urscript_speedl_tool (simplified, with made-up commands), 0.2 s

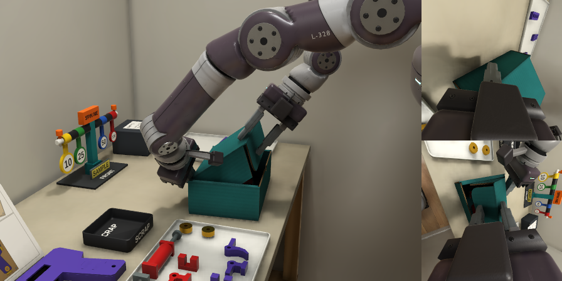R 87 305 922, -62 79 -2, -78 -61 16, 39. L -49 402 953, 19 69 70, 37 -71 60, 0. Base. Camera 1276, 0 31 95, 100 0 0

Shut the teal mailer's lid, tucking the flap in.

right: speedl(in_tool([-0.004, -0.007, 0.002, -0.06, 0.01, -0.04]), a=5)
right: rq_move(152)
left: speedl(in_tool([0.000, 0.000, 0.000, 0.00, 0.00, 0.00]), a=5)
left: rq_move(247)
set_base([0.000, 0.000, 0.00])
